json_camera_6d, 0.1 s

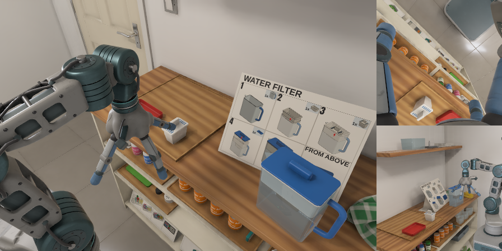R -130 77 706, 5 76 65, -72 -42 54, 160, tips 0 -93 158, 124 0 138, 0 93 158, -124 0 138. Base. Camera 749, -5 -76 -65
{"arm": {"position": [-0.130, 0.077, 0.706], "rotation": [-0.688, 0.500, -0.526, -0.724, -0.422, 0.545], "gripper": 0.160, "thumb": [0.000, -0.093, 0.158], "index": [0.124, 0.000, 0.138], "middle": [0.000, 0.093, 0.158], "ring": [-0.124, 0.000, 0.138]}, "base": [0.000, 0.000, 0.000]}

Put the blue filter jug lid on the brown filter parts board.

{"arm": {"position": [-0.129, 0.075, 0.708], "rotation": [-0.687, 0.498, -0.529, -0.725, -0.421, 0.545], "gripper": 0.160, "thumb": [0.000, -0.093, 0.158], "index": [0.123, 0.000, 0.139], "middle": [0.000, 0.093, 0.158], "ring": [-0.123, 0.000, 0.139]}, "base": [0.012, 0.000, -0.014]}
